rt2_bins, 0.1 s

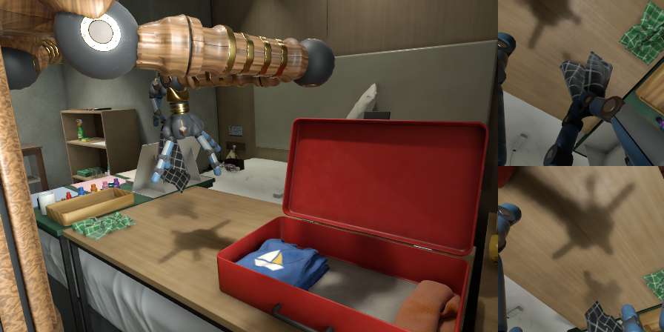R 464 24 269, 13 2 -99, -11 99 0, 195, tips 0 -110 179, 146 0 157, 0 110 179, -146 0 157. L 568 256 388, 0 0 -100, -99 15 0, 0, tips 0 11 182, 116 0 177, -1 -7 182, -115 0 177. Base. Camera -184 -768 502, 75 63 -23, 64 -77 -4

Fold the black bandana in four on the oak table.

0 128 128 128 128 128 128 0 128 128 128 128 128 128 128 128 128 128 128 128 128 128 128 128 128 128 255 128 128 128 128 128 128 128 128 128 128 128 128 128 128 128
